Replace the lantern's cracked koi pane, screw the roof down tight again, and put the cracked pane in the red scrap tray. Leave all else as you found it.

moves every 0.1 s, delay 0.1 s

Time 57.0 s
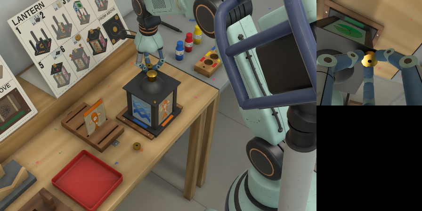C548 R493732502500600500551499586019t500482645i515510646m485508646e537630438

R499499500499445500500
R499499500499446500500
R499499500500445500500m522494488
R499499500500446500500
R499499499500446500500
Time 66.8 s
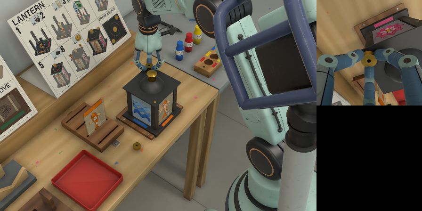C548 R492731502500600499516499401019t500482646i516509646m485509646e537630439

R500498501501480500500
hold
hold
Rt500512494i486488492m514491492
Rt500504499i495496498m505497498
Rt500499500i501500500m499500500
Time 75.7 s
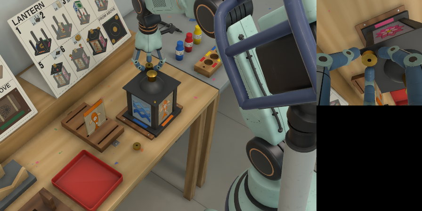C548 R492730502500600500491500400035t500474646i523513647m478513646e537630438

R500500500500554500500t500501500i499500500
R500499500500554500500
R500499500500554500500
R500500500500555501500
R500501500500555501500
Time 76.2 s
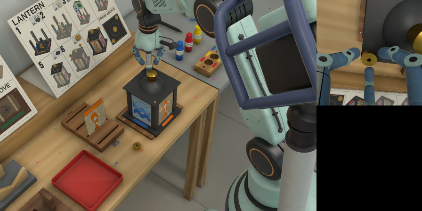C548 R492730502500600500410500457034t500475646i522513646m478513646e537630438

R500500500500554500500
R500500500500554500500
R500500500500555500500
R500500500500555500500
R500500500500555500500
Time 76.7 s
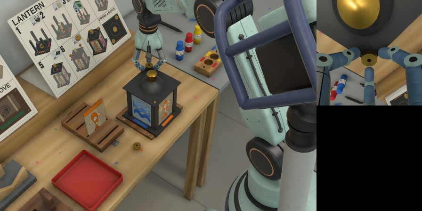C548 R492730502500600500418500557034t500475646i522513646m478513646e537630438

R500500500500554500500
R500500500500555500500
R500500500500554501500
R500500500500554501500
R500500500500554500500
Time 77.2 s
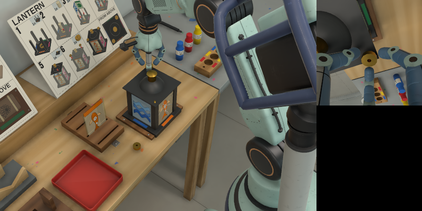C548 R492730502500600500507500600034t500475646i522513646m478513646e537630438

R500500500500555500500
R500500500500555500500
R500500500500555500500
R500501500500555500500
R500501500500554500500
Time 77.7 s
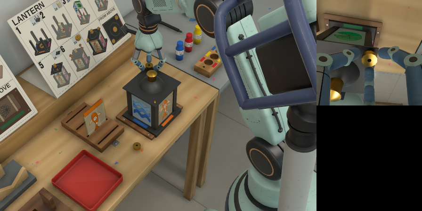C548 R492730502500600500590500543034t500475646i522513646m478513646e537630438

R500501500500554500500
R500501500500554500500
R500501500500553500500
R500501500500546500500
R500500500500535500500
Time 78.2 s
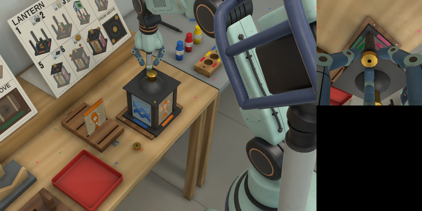C548 R492731502500600500585500447034t500475646i522513646m478513646e537630439

R500500500500519500500
R500500500500506499500
hold
hold
Rt500504500i496498500m504498500
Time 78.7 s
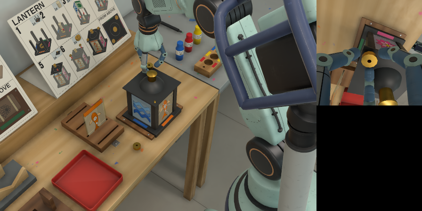C548 R492731502500600500569499428034t500475646i522513646m478513646e537630439

hold
Rt500504500i496498500
R500500500500499500500t500504500i496497500m504498500
Rt500504500i496497500m503498500
R500500500500497500500t500504500i500499500m504498500
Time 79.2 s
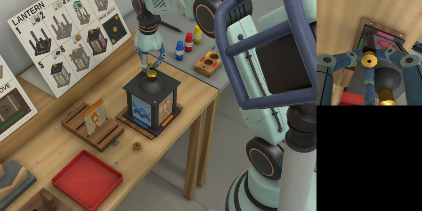C548 R492731502500600500570499428024t500480646i518510647m483510646e537630439

R500500500500486500500t500502499i496498498m503498499
R500500500500474500500t500508496i488493494m510494495
R500500500500461500500t500511495i484490492m514492492
R499500500500450500500i486491492
R499499500500446500500t500512494i485490491m516492491
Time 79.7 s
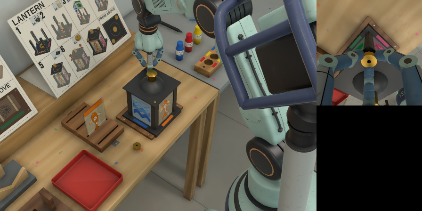C548 R492731502500600500595499469020t500482646i515510646m484509646e537630439

R500499499500445501500t500513494i483489490m518491490
R500499499500445501500t500515493i481487489m520490489
R500499500500446500500t500514493m519490489
R500499500500446499500i481487488
R500499500500445499500
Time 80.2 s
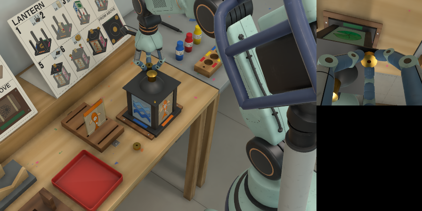C548 R492731502500600500568500574020t500482646i515509646m484509646e537630438

R500499500500445500500
R500499500499446500500
R500499500499445500500
R500499500500445500500
R500499500500446500500
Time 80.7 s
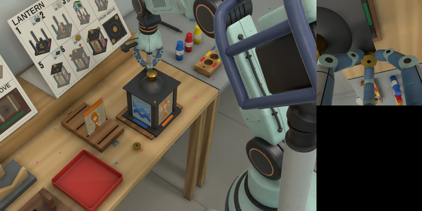C548 R492731502500600500480500598020t500482646i515509646m484509646e537630439

R500499500500446500500
R500499500500445500500
R500499500500445500500
R500499500500445500500
R500499500500444500500
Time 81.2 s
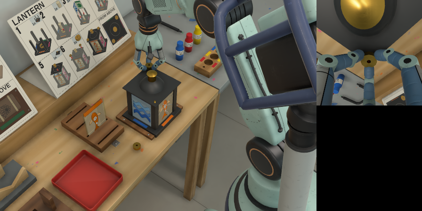C548 R492731502500600500405500533020t500482646i515509646m484509646e537630438

R500499500500445500500
R500498501500446500500
R500499500500445500500
R500500500501445500500
R500500500501445500500
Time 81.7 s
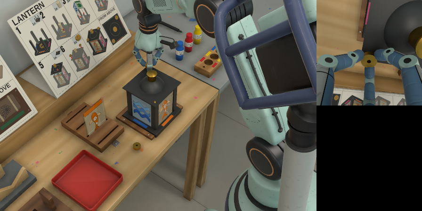C548 R492730502500600500425499434020t500482646i516509646m485509646e537630438

R500500500500445500500
R500500500500445499500
R500500500500447500500
R499499500500455500500
R500500500500466500500
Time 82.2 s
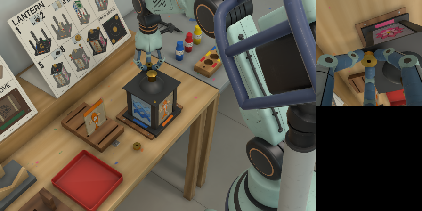C548 R492730502500600500517500401019t500482646i516509646m485510646e537630438

R500500500500481500500
R500500500500494500500
Rt500513494i484490491m514490492
Rt500510495i487491493m511492494
R500499500
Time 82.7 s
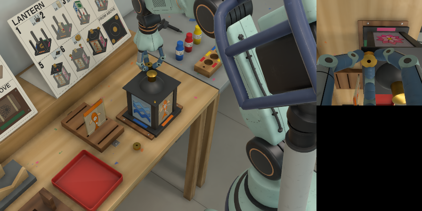C548 R492730502500600500540500408020t500482646i516509646m485509646e537630438

R500494500500502500500
R498489500500506500500t500511495i487492493m511492494
R489488500500517500500
R478490499500528500500
R471497499500538500500t500512494i486491492m512491493
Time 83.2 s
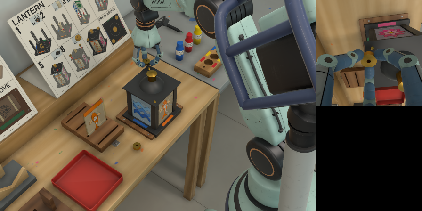C548 R489726502500600500523500403020t500481646i516509646m485509646e537630438

R469504500500546500500t500514494i484490491m514490492
R471510499500549500500t500515492i482489489m516489490
R474513499500549500500t500516492i481489489m517489490
R477515500500550501500
R481517500501549501500
